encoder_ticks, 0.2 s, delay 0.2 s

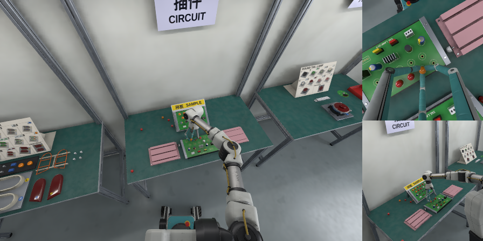R joints 75 13 -83 53 88 -90 -6, 662 -83 799, -24 9 -97, 70 71 -11, 13, tips 0 -13 199, 11 6 199, -11 6 198. Torso joints 365. Base. Camera 77 -5 1881, 58 0 -81, 0 -100 0
2905,2196,1103,2651,3045,1020,1985,13,0,-13,199,11,6,199,-11,6,198,365,0,0,2048

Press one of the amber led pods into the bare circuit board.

2905,2191,1104,2637,3045,1020,1977,45,0,16,187,-31,-16,174,31,-18,172,365,0,0,2048
